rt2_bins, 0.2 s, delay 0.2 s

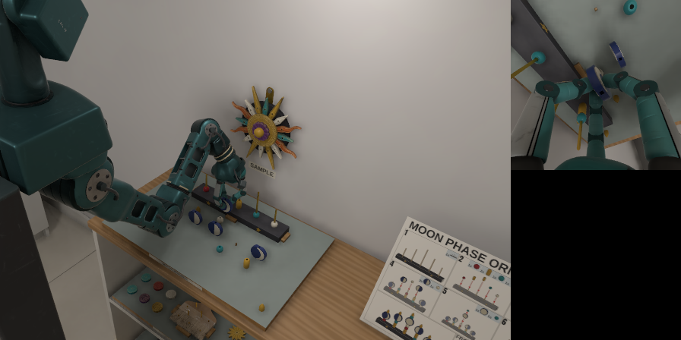R 541 -34 120, -5 -1 -100, -45 89 1, 9, tips 0 -11 149, 16 9 152, -9 5 149. Base. Camera -302 -552 952, 72 37 -58, 50 -86 8

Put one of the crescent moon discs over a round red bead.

0 145 158 139 128 125 128 255 128 128 128 128 128 128 128 128 128 128 128 128
